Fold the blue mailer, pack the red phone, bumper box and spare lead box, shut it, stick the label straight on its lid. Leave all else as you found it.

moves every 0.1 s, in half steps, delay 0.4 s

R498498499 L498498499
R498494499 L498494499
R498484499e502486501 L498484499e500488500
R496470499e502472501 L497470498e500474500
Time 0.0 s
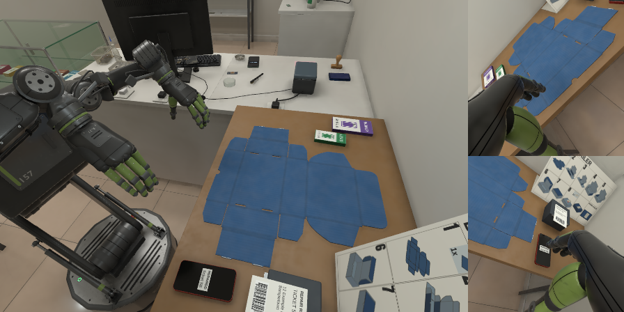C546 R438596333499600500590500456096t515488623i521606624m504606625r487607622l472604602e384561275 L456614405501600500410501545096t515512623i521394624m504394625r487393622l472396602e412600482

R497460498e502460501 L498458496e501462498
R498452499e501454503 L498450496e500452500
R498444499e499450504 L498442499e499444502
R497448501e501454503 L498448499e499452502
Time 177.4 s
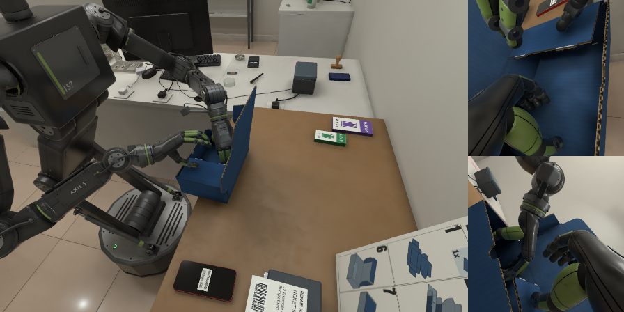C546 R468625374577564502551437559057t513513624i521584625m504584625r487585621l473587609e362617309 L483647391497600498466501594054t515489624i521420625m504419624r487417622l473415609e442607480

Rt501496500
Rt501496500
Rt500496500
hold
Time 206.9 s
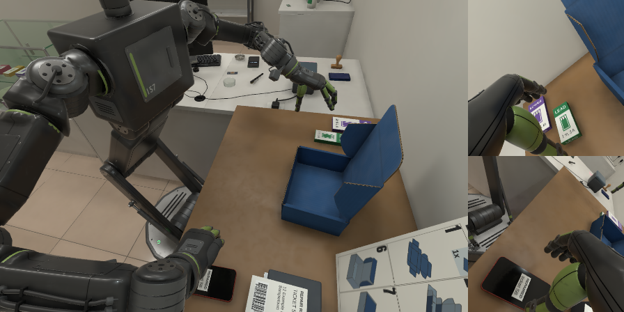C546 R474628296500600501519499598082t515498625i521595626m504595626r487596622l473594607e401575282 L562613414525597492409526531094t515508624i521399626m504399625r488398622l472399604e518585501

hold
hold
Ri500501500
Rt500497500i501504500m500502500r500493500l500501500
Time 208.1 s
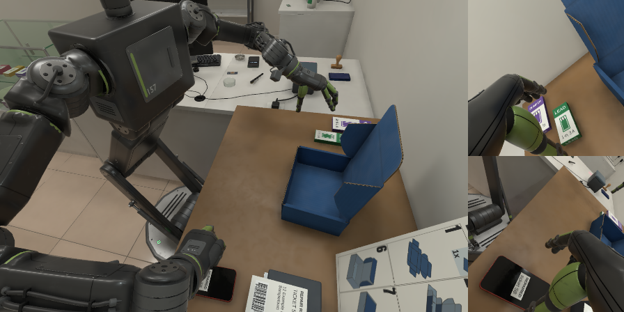C546 R475629296500600501519499598096t515488623i524606624m506605626r490541580l479539586e401575282 L563613414524597492409526531094t515508624i521399626m504399625r488398622l472399604e518586501

R493536496i500495501
R492552495t500510501i500497500m500490500
R493554493498498499500t500506501i500502499m500496500
R495546497t500504500i500504498m500496500l500500499
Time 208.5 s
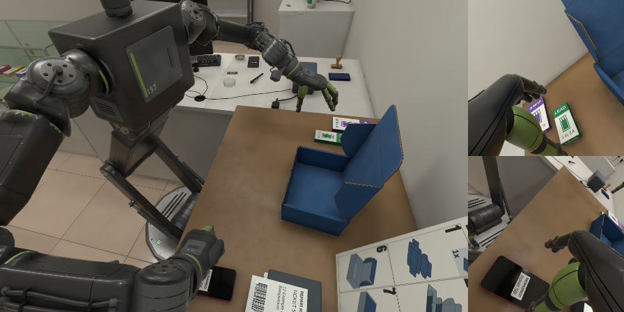C546 R475629296500600501519499598096t515488623i524604625m506606626r490540567l479539562e401575282 L563613414524597492409526531094t515508624i521399626m504399625r488398622l472399604e518586501

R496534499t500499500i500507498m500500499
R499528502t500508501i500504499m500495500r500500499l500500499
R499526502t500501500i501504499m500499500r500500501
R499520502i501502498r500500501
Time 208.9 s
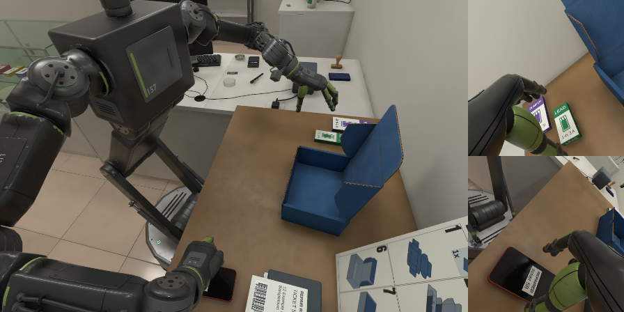C546 R474639295500600501519500598084t515497625i523595627m506597626r490540566l479539560e401578283 L563613414524597492409526531094t515508624i521399626m504399625r488398622l472399604e518586501

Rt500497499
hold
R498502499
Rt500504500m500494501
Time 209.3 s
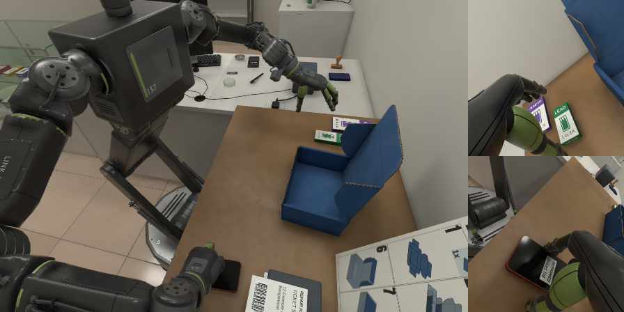C546 R474646295500600501519499598081t515500625i523598627m506594625r490540566l479539559e402581283 L563613414524597492409526531094t515508624i521399626m504399625r488398622l472399604e518586501

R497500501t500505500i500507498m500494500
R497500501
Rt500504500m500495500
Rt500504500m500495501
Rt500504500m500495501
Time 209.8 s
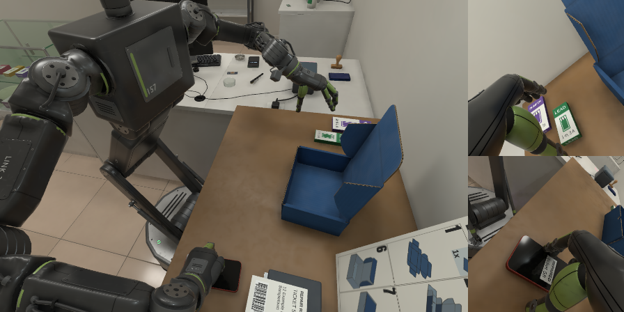C546 R474646295501600501518499598081t515499624i524597627m506594625r490540566l479539559e402581283 L563613414524597492408526531094t515508624i521399626m504399625r488398622l472399604e518586501

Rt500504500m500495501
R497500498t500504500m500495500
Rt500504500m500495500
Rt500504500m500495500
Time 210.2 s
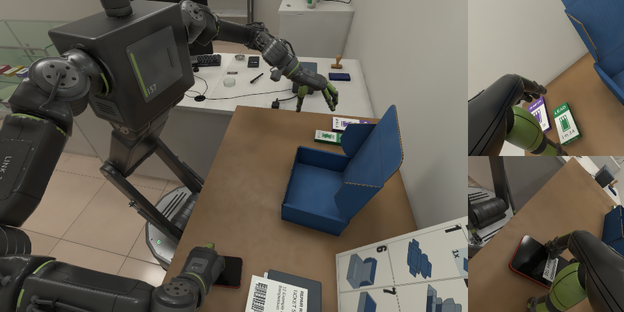C546 R474646295500600501518499598076t515505624i523602626m506589625r490540566l479539559e402581283 L563613414524597492408526531094t515508624i521399626m504399625r488398622l472399604e518586501

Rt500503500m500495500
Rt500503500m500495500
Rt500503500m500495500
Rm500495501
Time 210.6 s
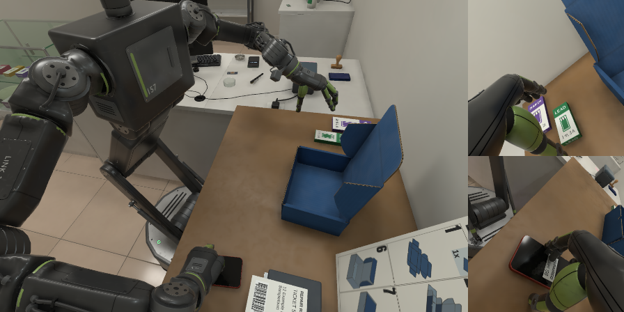C546 R474646295500600501518499598069t515510624i523602625m506584625r490540566l479539559e402581283 L563613414524597492408526531094t515508624i521399626m504399625r488398622l472399604e518586501

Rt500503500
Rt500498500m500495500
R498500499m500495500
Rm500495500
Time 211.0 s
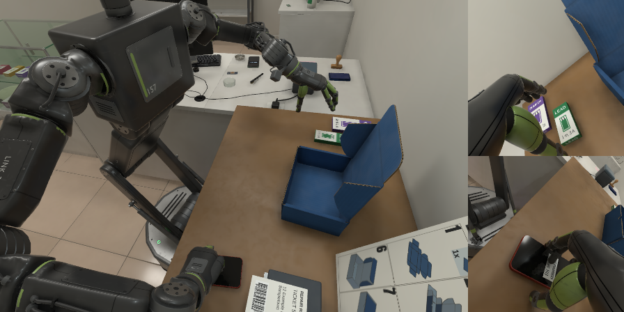C546 R474646295500600501518499598063t515513624i523602625m506580625r490540566l479539559e402581283 L563613414524597492408526531094t515508624i521399626m504399625r488398622l472399604e518586501

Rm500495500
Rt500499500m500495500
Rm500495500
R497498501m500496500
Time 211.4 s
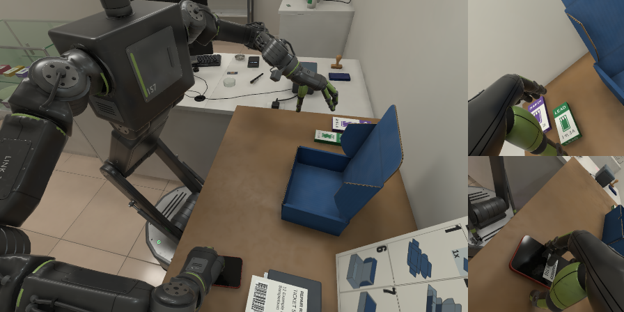C546 R474646295500600501518499598060t515513624i523602625m506574625r490540566l479539559e402581283 L563613414524597492408526531094t515508624i521399626m504399625r488398622l472399604e518586501

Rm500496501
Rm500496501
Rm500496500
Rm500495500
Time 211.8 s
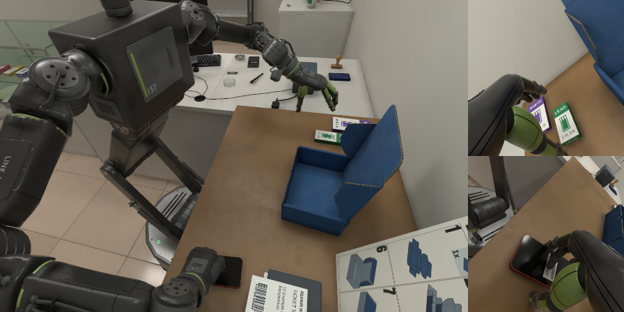C546 R474646295500600500519500598058t515512624i523602625m506568625r490540566l479539559e402581283 L563613414524597492408526531094t515508624i521399626m504399625r488398622l472399604e518586501

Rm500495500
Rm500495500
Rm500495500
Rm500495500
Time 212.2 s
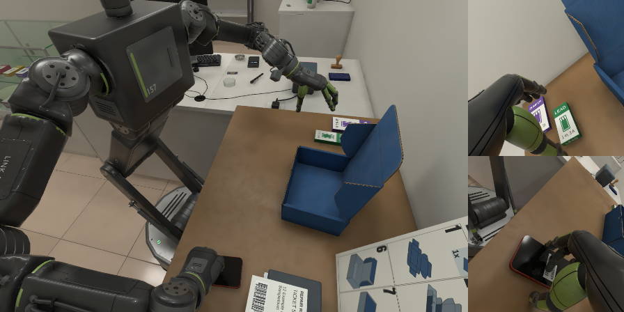C546 R474646295500600500519500598056t515512624i523602625m506563625r490540566l479539559e402581283 L563613414524597492409526531094t515508624i521399626m504399625r488398622l472399604e518586501

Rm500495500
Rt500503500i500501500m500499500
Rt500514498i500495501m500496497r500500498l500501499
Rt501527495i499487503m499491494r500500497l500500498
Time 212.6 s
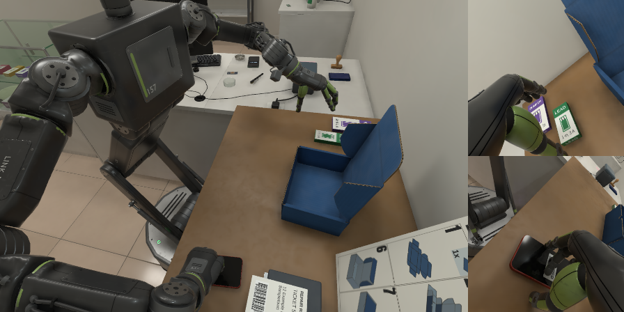C546 R474646295500600500519500598052t515512624i523602625m506556625r490540566l479539559e402581283 L563613414524597492408526531094t515508624i521399626m504399625r488398622l472399604e518586501

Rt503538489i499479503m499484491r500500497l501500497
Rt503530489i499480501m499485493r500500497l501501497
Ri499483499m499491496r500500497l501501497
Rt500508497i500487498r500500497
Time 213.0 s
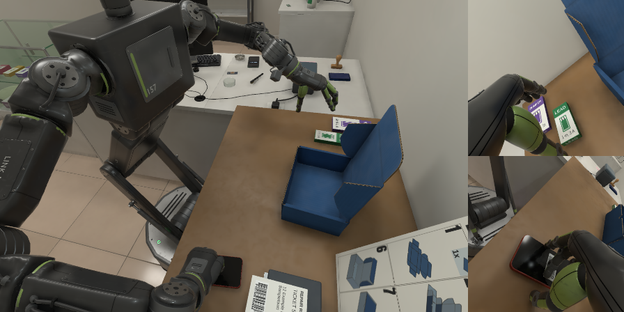C546 R473646294500600500519500598045t515517624i523601626m506552624r490540566l479539559e402581283 L563613414524597492408526531094t515508624i521399626m504399625r488398622l472399604e518586501

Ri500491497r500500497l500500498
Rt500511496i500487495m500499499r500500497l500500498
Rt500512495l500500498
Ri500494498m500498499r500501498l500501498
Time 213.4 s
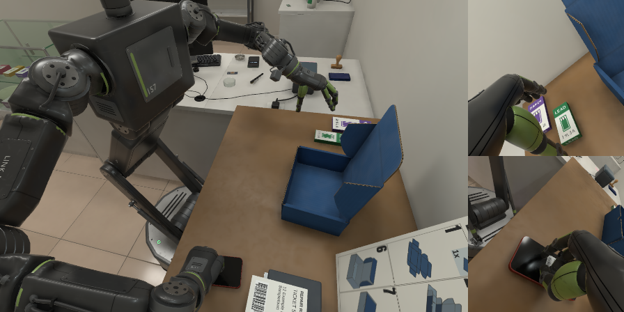C546 R474646295500600501519499598000t519553614i522580628m505536616r490540562l479540555e402581283 L563613414524597492409526531094t515508624i521399626m504399625r488398622l472399604e518586501

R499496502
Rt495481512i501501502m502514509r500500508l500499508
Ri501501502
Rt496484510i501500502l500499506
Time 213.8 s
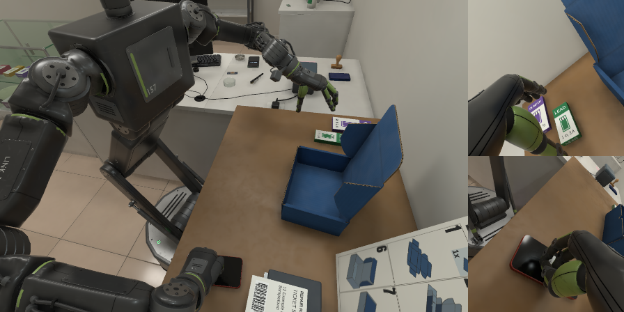C546 R474646294500600500519500598000t520559613i522566623m505536616r490540558l479540553e402581283 L563613414524597492408526531094t515508624i521399626m504399625r488398622l472399604e518586501

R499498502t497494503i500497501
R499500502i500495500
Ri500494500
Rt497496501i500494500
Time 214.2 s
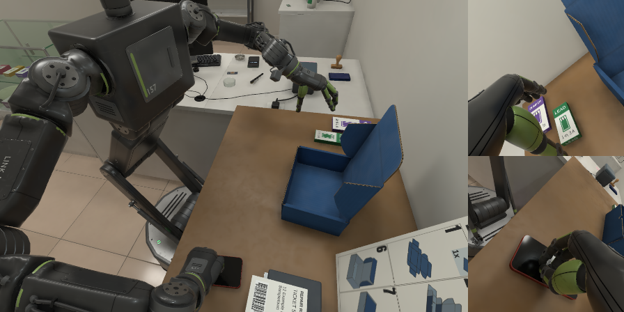C546 R474646294500600500519500598000t518554619i523567624m505542621r491540562l479539556e402581283 L563613414524597492409526531094t515508624i521399626m504399625r488398622l472399604e518586501

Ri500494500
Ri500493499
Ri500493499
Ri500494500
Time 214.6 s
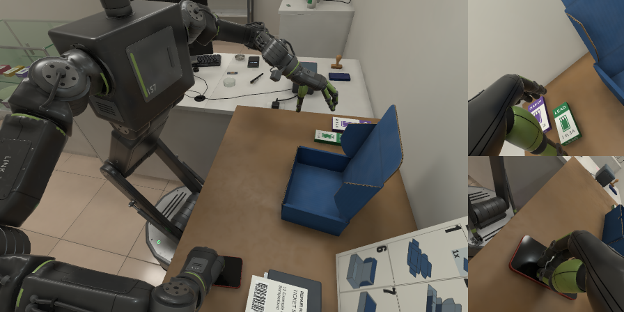C546 R474646295500600500519500598000t518548623i524563626m506546624r490540566l479539559e402581283 L563613414524597492409526531094t515508624i521399626m504399625r488398622l472399604e518586501

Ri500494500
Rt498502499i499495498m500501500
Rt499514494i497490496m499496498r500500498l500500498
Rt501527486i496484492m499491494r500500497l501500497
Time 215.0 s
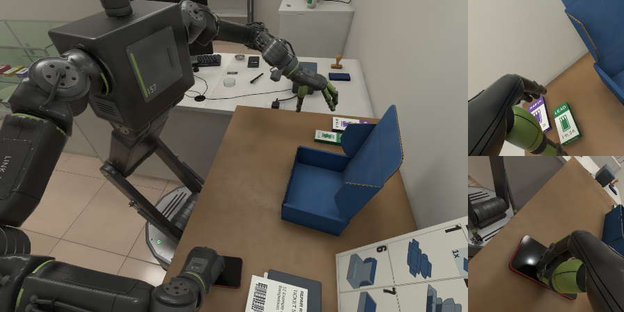C546 R474646295500600500519500598000t518547623i524557626m506546624r490540566l479539559e402581283 L563613414524597492408526531094t515508624i521399626m504399625r488398622l472399604e518586501

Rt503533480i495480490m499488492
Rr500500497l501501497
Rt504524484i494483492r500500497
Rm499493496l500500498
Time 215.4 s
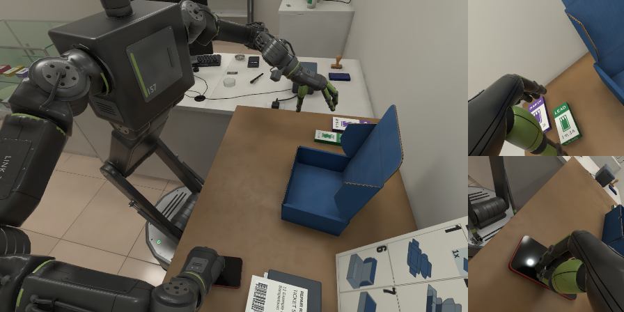C546 R474646295500600500519500598000t517547623i524555626m506545623r490540565l479539559e402581283 L563613414524597492408526531094t515508624i521399626m504399625r488398622l472399604e518586501

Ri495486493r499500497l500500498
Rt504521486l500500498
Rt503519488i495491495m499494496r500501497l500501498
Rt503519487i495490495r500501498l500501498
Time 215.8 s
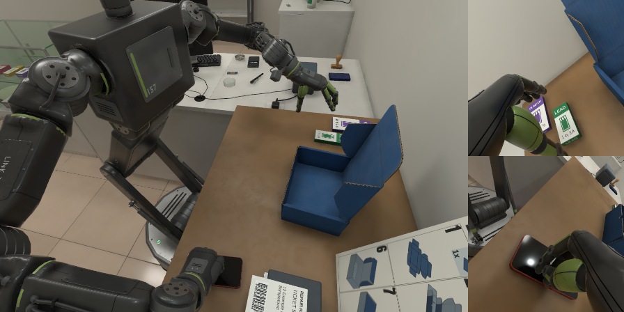C546 R474646294500600500519500598000t515557619i524550624m505541619r491540561l479540555e402581283 L563613414524597492408526531094t515508624i521399626m504399625r488398622l472399604e518586501

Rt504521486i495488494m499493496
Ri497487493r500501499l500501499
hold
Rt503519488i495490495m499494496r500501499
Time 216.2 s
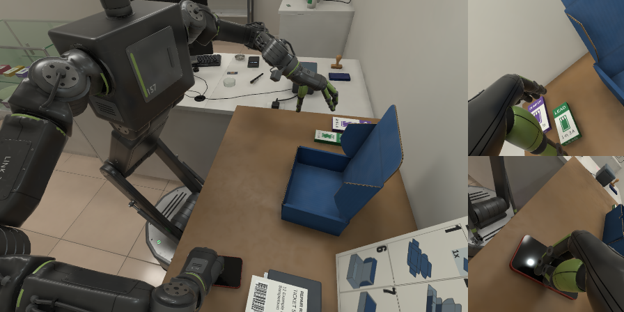C546 R474646295500600500519500598000t516557619i524548623m505541620r490540558l479540553e402581283 L563613414524597492409526531094t515508624i521399626m504399625r488398622l472399604e518586501

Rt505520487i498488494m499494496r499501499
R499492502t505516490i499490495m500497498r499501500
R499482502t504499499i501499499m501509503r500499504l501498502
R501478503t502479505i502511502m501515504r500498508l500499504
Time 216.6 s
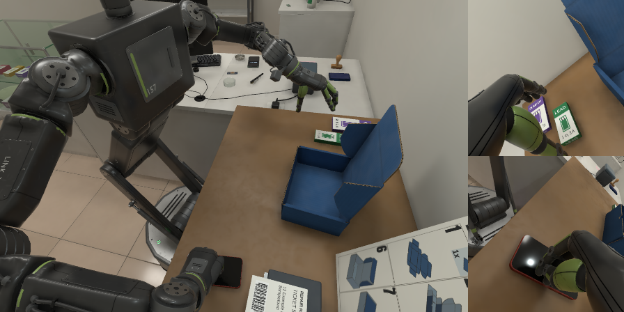C546 R474646295500600500519500598000t515559618i522548623m505540619r490542557l478542551e402581283 L563613414524597492409526531094t515508624i521399626m504399625r488398622l472399604e518586501

R504480508500498500500t501462507i503526503m501531507l500498505
R507484514500496500500t501471507i502516503m501523508
R511486519500494500500t501462508i502524504m501534509r500500502l500500502
R513488520500492500500t500466509i502519505m501526510r500500502l501500502
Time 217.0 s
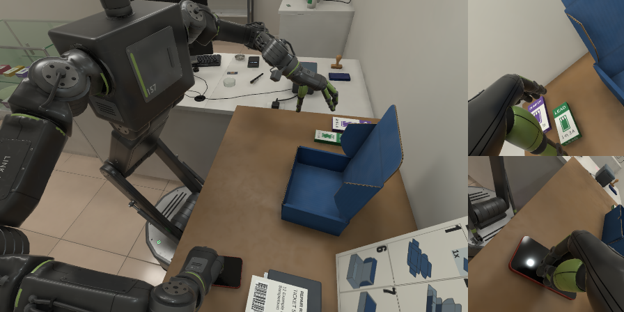C546 R474645295500600500519500598000t514559618i521548623m505540618r490542557l478541552e402581283 L563613414524597492408526531094t515508624i521399626m504399625r488398622l472399604e518586501

R512490522500492500500t501460510i502526505m501537511
R510492518t498447511i502540506m501542512l500500502
Rt499449511i502537506m501547512l500500502
Rt500459503i500529500m501532505
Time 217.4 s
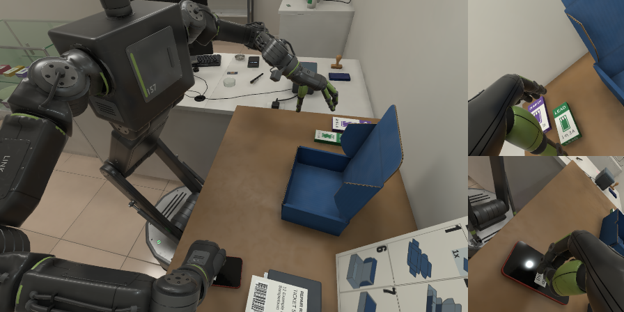C546 R475641297500600500516500599000t515557615i522550620m505544614r490540564l478539557e403580283 L563613414524597492409526531094t515508624i521399626m504399625r488398622l472399604e518586501

Rt501483499i499511499m500512500
hold
hold
hold
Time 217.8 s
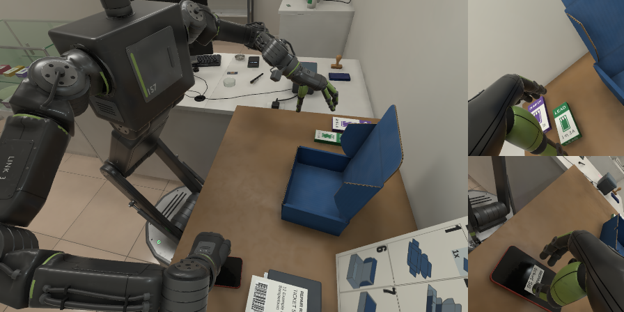C546 R478640300500600500512500599054t514515626i524584626m506583625r490540566l478539559e406581283 L563613414524597492408526531094t515508624i521399626m504399625r488398622l472399604e518586501

R499506502500498500500
R499520502
R499530502500498500500
R499534502500496500500
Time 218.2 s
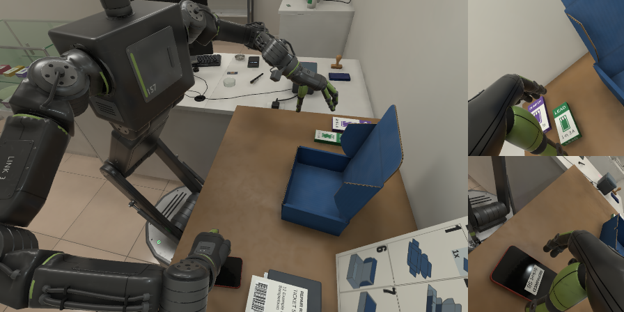C546 R478640300500600500512500599082t515498625i523595625m506595625r490540566l478539560e406581283 L563613414524597492409526531094t515508624i521399626m504399625r488398622l472399604e518586501

R497526501
R497512501
R499502502
R499500502
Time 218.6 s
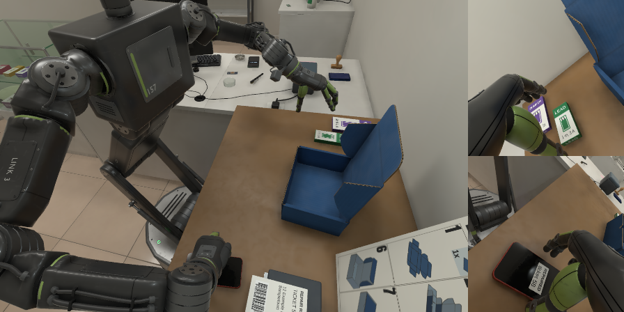C546 R478645300500600500511500599082t515498625i523595625m506595625r490540566l478539560e406583284 L563613414524597492408526531094t515508624i521399626m504399625r488398622l472399604e518586501

R499500502
hold
hold
R499500502502500501500m501501500
R500502500503500499500
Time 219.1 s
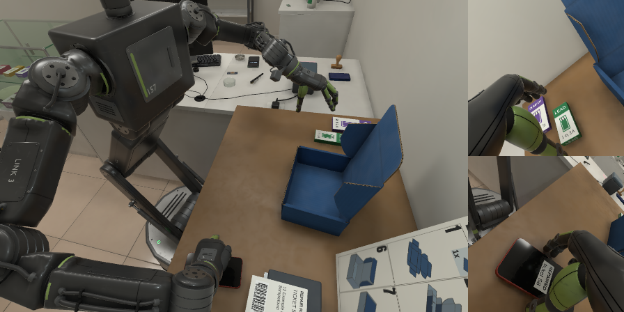C546 R477648300500600500510500600082t515498625i523595625m506595625r490540566l478539560e407584284 L563613414524597492409526531094t515508624i521399626m504399625r488398622l472399604e518586501

R500502500503500499500t500504500i500495500m500495500
R497500501
Rt500505500i500495500m500495500
Rt500506500i500495500m500495500
Ri500495500m500495500
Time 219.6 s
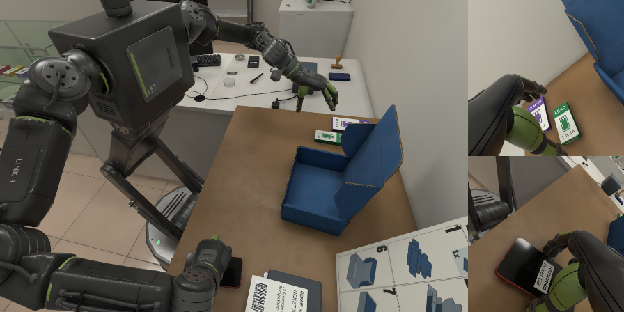C546 R478648300500600502510498599082t515498625i523595625m507595625r490540566l478539560e408585284 L563613414524597492408526531094t515508624i521399626m504399625r488398622l472399604e518586501

Rt500506500i501500500m500495500
Rt500507500i500502500m500495500
Rm500499500
Rt500503501i500499500
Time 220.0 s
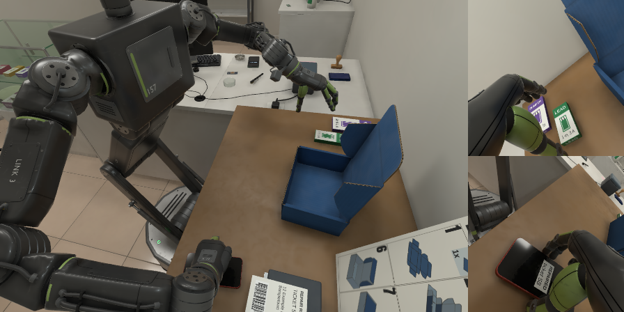C546 R478648300500600502510498599073t515500624i523588625m506588625r490540566l478539560e408585284 L563613414524597492408526531094t515508624i521399626m504399625r488398622l472399604e518586501

Rt501517500i500491500m500492499r500500499l501500499
Rt502532497i499484499m500484497r500500497l501500497
R499498502t503544492i498480498m499479495
Rr500500497l501500497
R498494503t503544491i499480498m499478495r500500497
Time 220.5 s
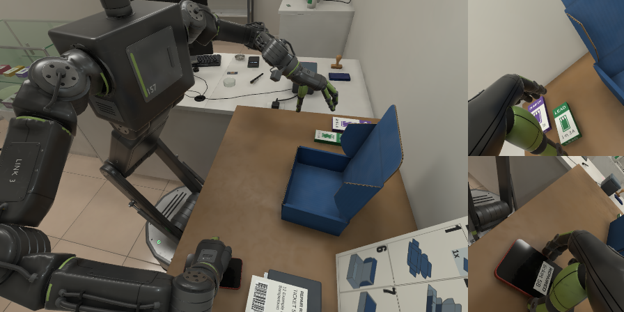C546 R478648300500600502510498600069t515503624i524588625m506586625r490540566l478539560e408585284 L563613414524597492409526531094t515508624i521399626m504399625r488398622l472399604e518586501

R498484503l500500498
R499476502r500500497l500500498
R499474502
R497480501r500501497l500501498
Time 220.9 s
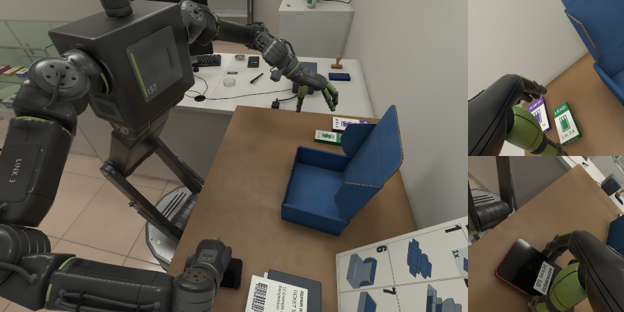C546 R478648300500600502510498600064t515506625i523585625m506584625r490540562l479539556e408585284 L563613414524597492408526531094t515508624i521399626m504399625r488398622l472399604e518586501

hold
hold
Rr500501498l500501498
hold
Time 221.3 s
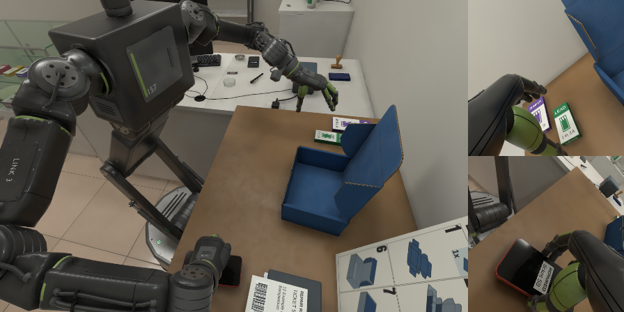C546 R477644300500600502510498600064t515506625i524585625m506585625r490540559l479539554e407584284 L563613414524597492409526531094t515508624i521399626m504399625r488398622l472399604e518586501

R499480502
R499452502t502543491r500502499
R506446509500508500500 L503500502497492501500
R519464522500524500500 L513504506496480502500
R528480530500534500500 L521510511496472502500
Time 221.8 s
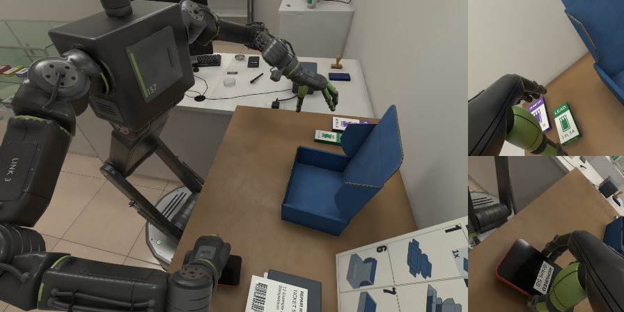C546 R477644300500600502510498599064t515506625i524585625m506585625r490541556l478541551e407583284 L563613414524597492408526531094t515508624i521399626m504399625r488398622l472399604e518586501

R530484534500536500500 L526510512494468501500
R530480539500538500500 L526510512493466503500
R530478541500536500500 L526510512495468504500
R533476545501536498500 L530512513496468502500
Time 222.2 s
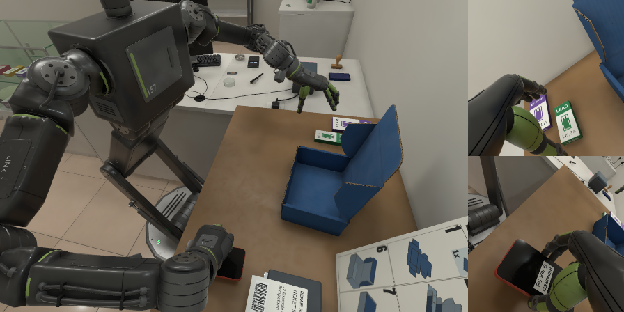C546 R480635303500600502521498598064t514506625i524585625m506585625r490543556l478541551e405581283 L565614414524597492406525521094t515508624i521399626m504399625r488398622l472399604e518587499

R534474546499538497500 L532514514494468501500
R536474547498538499500e511494498 L533512515494468501500
R536474550500536500500e518496498 L533514515493468503500
R538474551500536500500 L534514513493468503500
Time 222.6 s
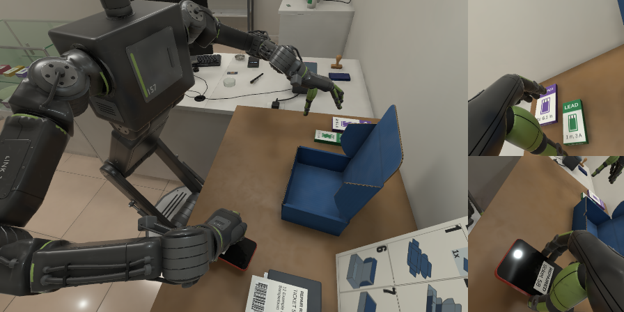C546 R487631312500600502547498588064t514506625i524585625m506585625r490543556l478541551e404580283 L571617417523597494403523496094t515508624i521399626m504399625r488398622l472399604e520591494

R540474552500536500500 L536514514496468502500
R540472552501538498500 L536514514496470502500
R541472553501538498500 L535514516494470501500
R544474553500536500500 L537514517494468501500e510502471
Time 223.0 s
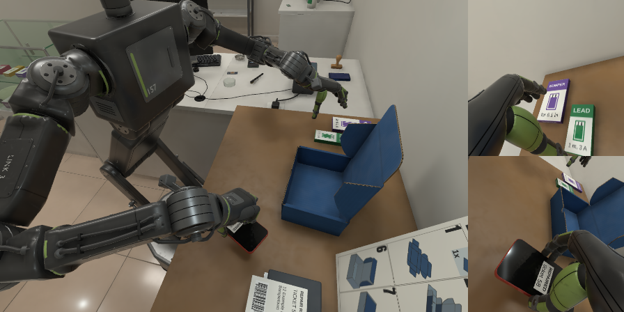C546 R496626322501600501570499571064t514506625i524585625m506585625r490543556l478541551e407580283 L579621420523597495406520472094t515508624i521399626m504399625r488398622l472399604e521595488

R544476553500536500500 L538514515493468503500
R548478551500538500500 L536514514493468503500
R549480549500538500500 L533514515494468501500
R551482546500538500500 L533512515496468502500
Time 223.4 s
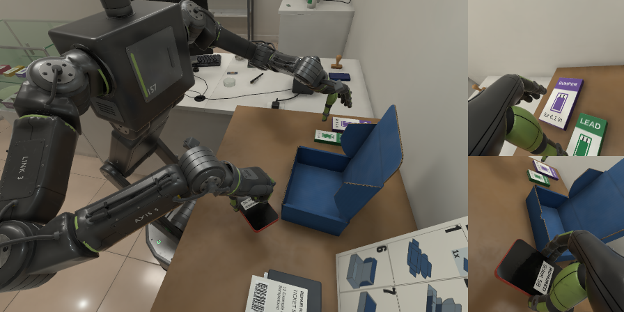C546 R505621333501600501587499549064t514506625i524585625m506585625r490543556l478541551e416582284 L587624423522598496415517450094t515508624i521399626m504399625r488398622l472399604e522598481

R552484544500538500500 L534512513496468502500
R556486542500536500500 L533512512494468501500
R557488540500536500500 L528512511494468501500
R558494536498536499500 L526510512494468501500
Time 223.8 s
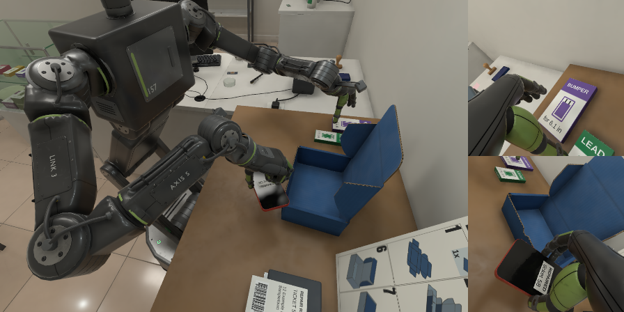C546 R516617344501600500597499523064t514506625i524585625m506585625r490543556l478541551e432585289 L595628426520598497430512430094t515508624i521399626m504399625r488398622l472399604e525598474

R561498528498536499500 L524508511494470501500
R563500524500536500500 L524506511494470501500
R566502524500536500500e563490561 L523506508496468502500
R551502517498528499500 L516504505496476502500
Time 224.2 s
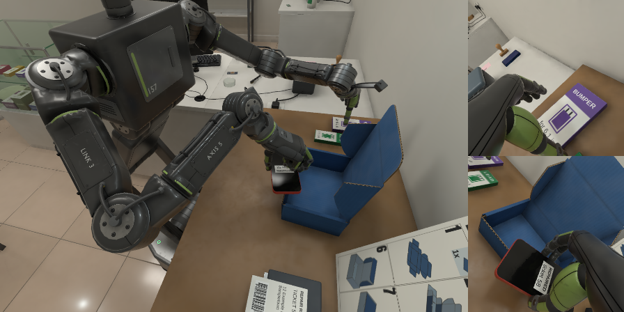C546 R529615353500600500600500495064t514506625i524585625m506585625r490543556l478541551e450588299 L603631429519598498449508414094t515508624i521399626m504399625r488398622l472399604e527597464

R522500507499514497500 L503500502497488501500
hold
hold
hold
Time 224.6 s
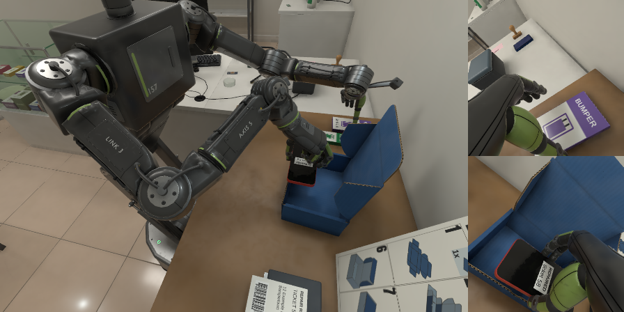C546 R544616358500600500595500469064t514506625i524585625m506585625r490543556l478541551e465587312 L608634431517598498470503405094t515508624i521399626m504399625r488398622l472399604e530594455

hold
R498498499
R499498497
hold
